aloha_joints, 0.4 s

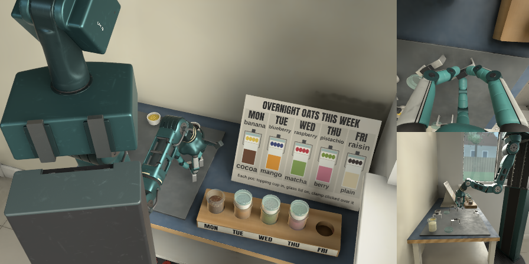R joints 28 8 100 -13 -70 -160, 433 -211 860, 0 1 -100, -68 74 0, 16, tips 0 -16 153, 14 8 153, -15 9 153. Torso joints 740. Base. Camera -588 -162 2012, 71 -5 -70, -9 -100 -2
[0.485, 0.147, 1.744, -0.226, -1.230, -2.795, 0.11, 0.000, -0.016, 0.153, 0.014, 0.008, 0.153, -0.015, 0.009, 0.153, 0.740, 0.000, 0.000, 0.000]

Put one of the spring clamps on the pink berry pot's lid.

[0.485, 0.147, 1.744, -0.225, -1.230, -2.795, 0.00, 0.000, -0.009, 0.150, 0.006, 0.004, 0.150, -0.009, 0.005, 0.150, 0.740, 0.000, 0.000, 0.000]
